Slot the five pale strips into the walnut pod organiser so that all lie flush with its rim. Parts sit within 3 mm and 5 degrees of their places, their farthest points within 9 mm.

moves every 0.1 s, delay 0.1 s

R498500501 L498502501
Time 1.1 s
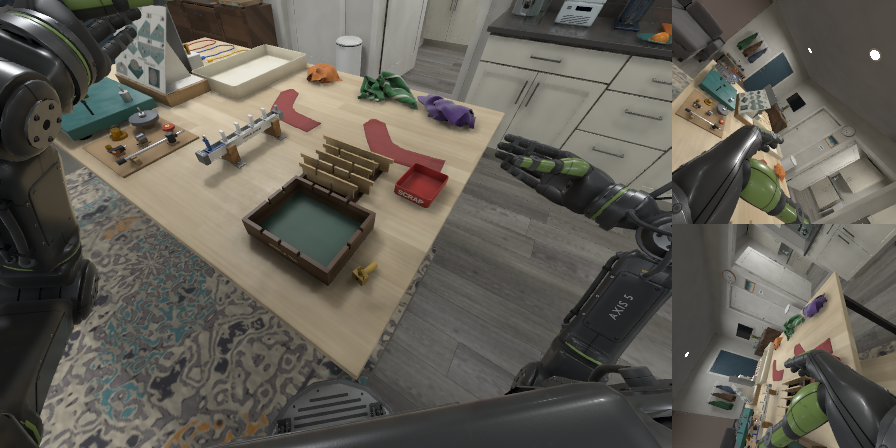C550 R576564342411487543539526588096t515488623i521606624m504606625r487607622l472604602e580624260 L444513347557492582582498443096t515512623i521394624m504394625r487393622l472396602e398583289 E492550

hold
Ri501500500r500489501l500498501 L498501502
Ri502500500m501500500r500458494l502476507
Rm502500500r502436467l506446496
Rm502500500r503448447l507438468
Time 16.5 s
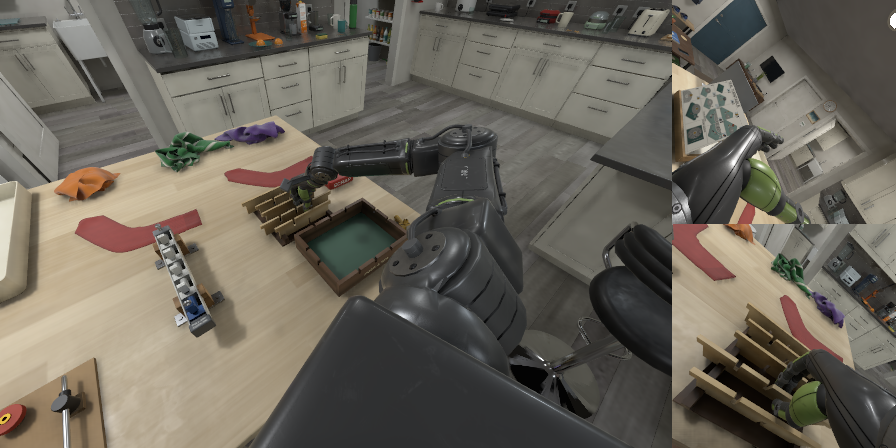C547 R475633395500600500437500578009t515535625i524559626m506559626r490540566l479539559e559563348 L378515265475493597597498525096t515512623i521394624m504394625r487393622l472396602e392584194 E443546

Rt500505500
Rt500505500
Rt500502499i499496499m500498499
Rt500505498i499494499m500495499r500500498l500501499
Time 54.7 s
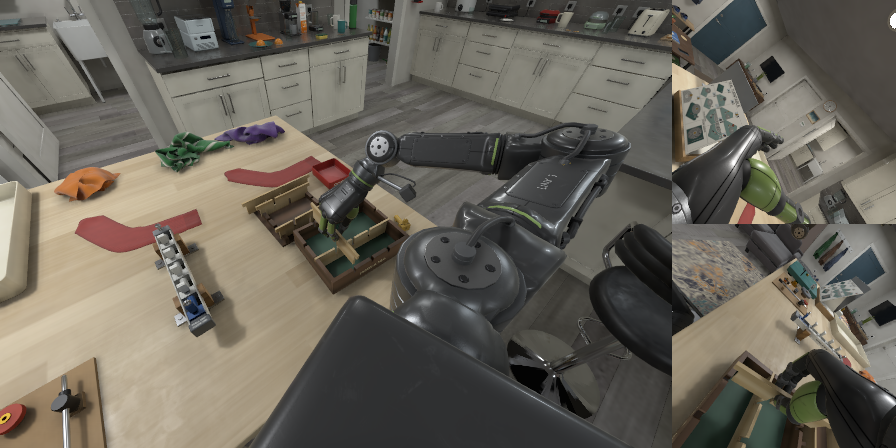C547 R501617352491599510416498445002t515540624i524557625m507558625r490543556l478542551e587553327 L378515266475493597597498525096t515512623i521394624m504394625r487393622l472396602e392584194 E443546

R501511499
R500509499m499495497
R500508499
R500507500
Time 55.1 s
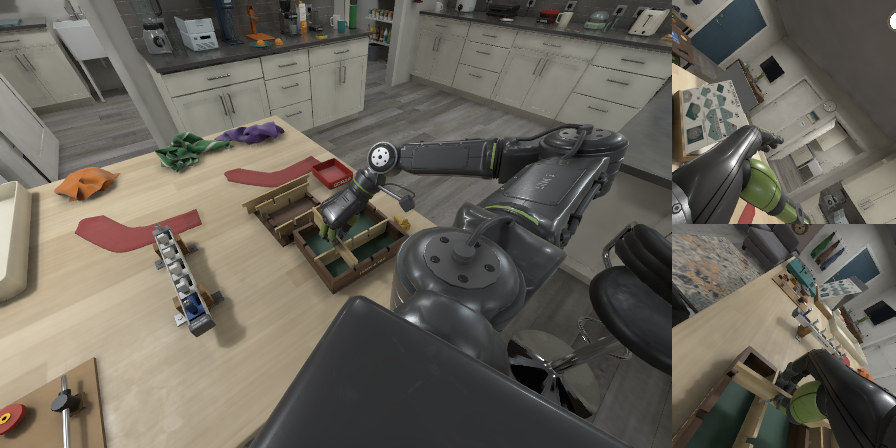C547 R501621352489599511416497446002t515540624i524557625m506557625r490543556l478542551e587553327 L378515266475493597597498525096t515512623i521394624m504394625r487393622l472396602e392584194 E443546

R500506500
R500504499
hold
hold
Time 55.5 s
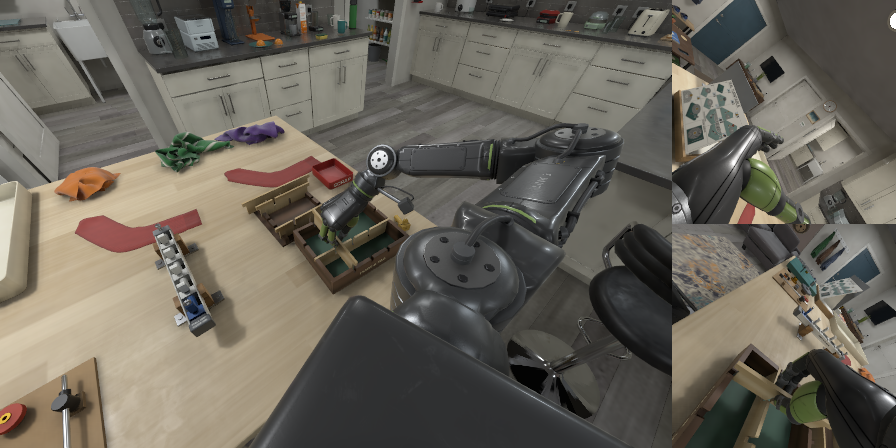C547 R501623352489599511416497446002t515540624i524556625m506557625r490543556l478542551e586553328 L378515266475493597597498525096t515512623i521394624m504394625r487393622l472396602e392584194 E443546

R500504499499500499500t502510497i498494498m500495498
R499506499497500498500m500494498
R498507500496500497500
R499506501496500497500
R499506500496500497500
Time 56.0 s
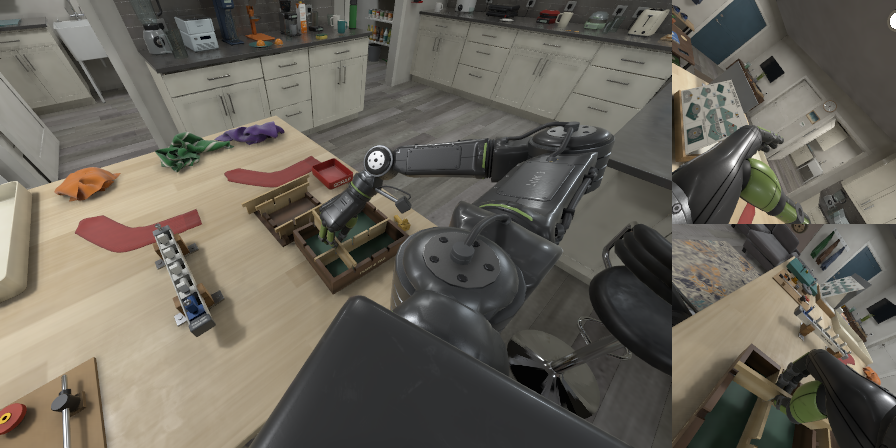C547 R501624353492599507416497446001t515540624i523556625m506557625r490543556l478542551e584554330 L378515266475493597597498525096t515512623i521394624m504394625r487393622l472396602e392584194 E443546

R499506500496500497500
R500506500
R500507499
hold
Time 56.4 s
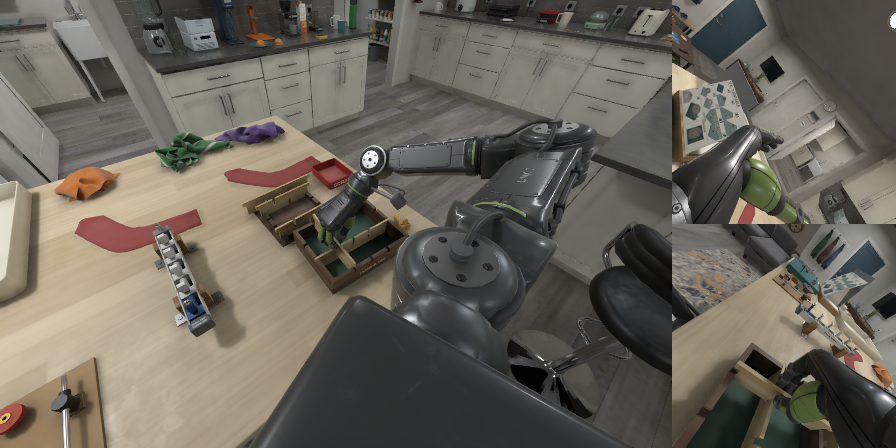C547 R501626353495600502416497446002t515540624i523556625m506557625r490543556l478542551e582554333 L378515266475493597597498525096t515512623i521394624m504394625r487393622l472396602e392584194 E443546

hold
hold
R500501498501499500500
R500501498501498501500
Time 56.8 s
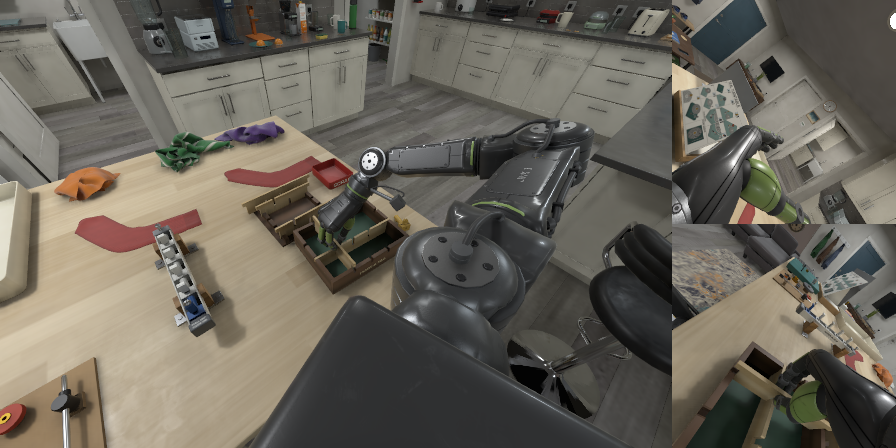C547 R501627353495600502416497446002t515540624i523556625m506557625r490543556l478542551e581554333 L378515266475493597597498525096t515512623i521394624m504394625r487393622l472396602e392584194 E443546

Rt502509497i500495498m500496497
R501500499
hold
hold
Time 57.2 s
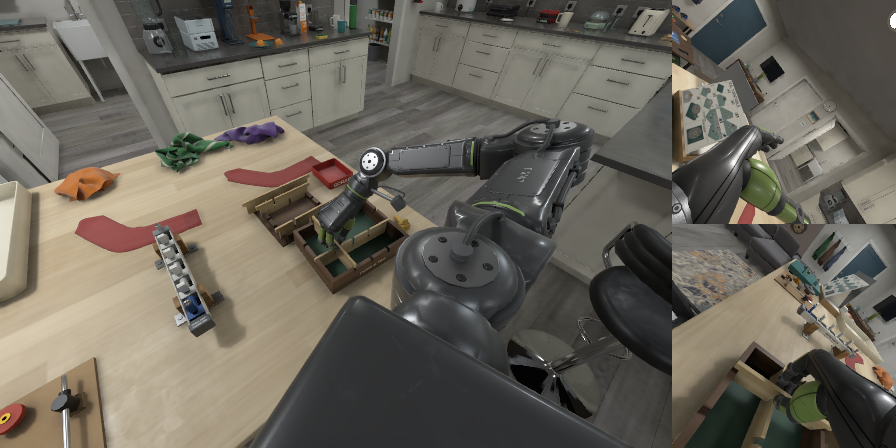C547 R501627353494600502417497445002t515540624i524556625m506557624r490543556l478542551e581554333 L378515266475493597597498525096t515512623i521394624m504394625r487393622l472396602e392584194 E443546

hold
Rt501507498i499496499m500497499
R500501498t500502500i500499500m500499500
Rt500499500i500501500m500501500
Rt500497500i500503500m500503500
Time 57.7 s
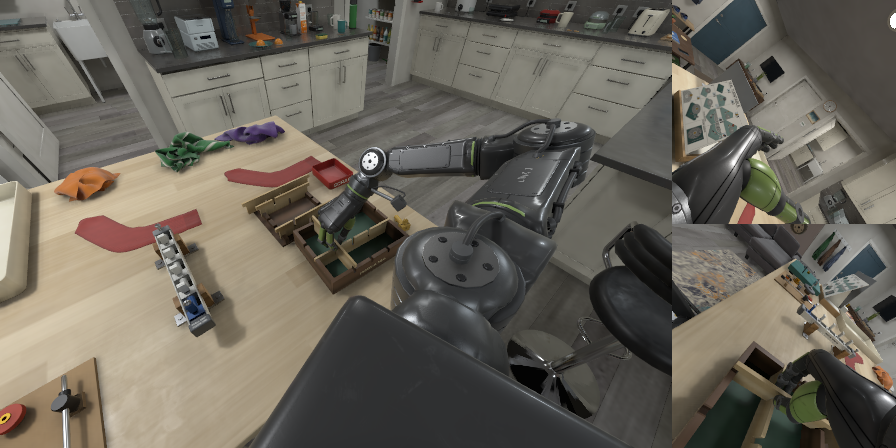C547 R501627353494600502417497445002t515540624i524557625m507557625r490543556l478542551e581554333 L378515265475493597597498525096t515512623i521394624m504394625r487393622l472396602e392584194 E443546

Rt500496500i500505500m500505500
Rt500496500m500504500
Rt500495500i500502500m500501500r500499502l500499501
Ri500501500r500497503l501498505
